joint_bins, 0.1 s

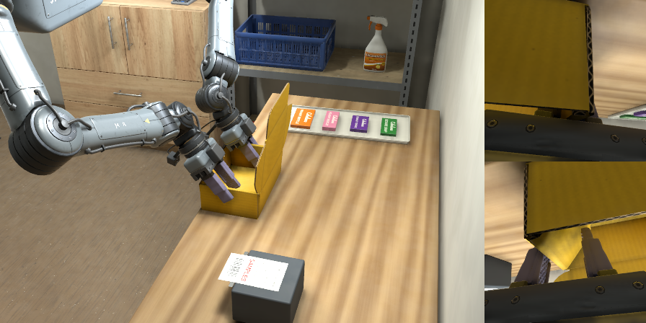R joints 40 28 -91 100 -9 -72 101, 446 -48 58, 60 0 -80, 2 100 1, 42. L joints 56 37 -109 99 -19 -60 119, 462 149 28, 58 3 -81, 1 100 5, 15. Torso joints 559. Base. Camera 806 -1051 784, -26 81 -52, 95 30 -2

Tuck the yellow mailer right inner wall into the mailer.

129 123 125 118 129 128 126 104 128 128 128 128 128 128 128 27 128 128 128 128
